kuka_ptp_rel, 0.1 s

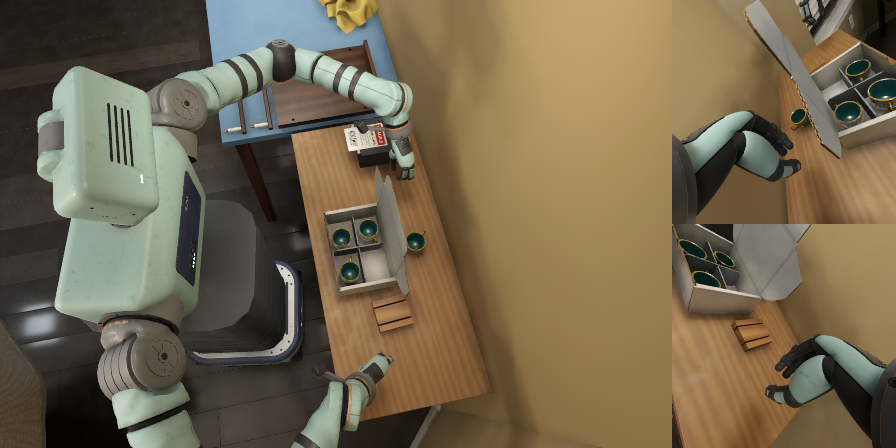R joints 41 78 -54 120 72 -48 36, 439 -249 134, 0 0 -100, 82 58 0, 21, tips 13 22 104, 18 56 105, 3 56 105. L joints 49 55 -39 87 110 -77 -8, 533 224 165, -6 -1 -100, -51 86 3, 15, tips 12 -25 104, 17 -53 105, 4 -53 105. Torso joints 273. Base. Camera 358 -273 1127, 1 35 -94, 100 -4 0

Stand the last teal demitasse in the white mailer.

R: PTP_REL {A1 -0.02, A2 0.03, A3 0.01, A4 0.05, A5 -0.03, A6 0.00, A7 0.04}
R: GRIP(21.3)
L: PTP_REL {A1 2.29, A2 -4.40, A3 -0.65, A4 -6.13, A5 0.92, A6 -1.44, A7 -5.18}
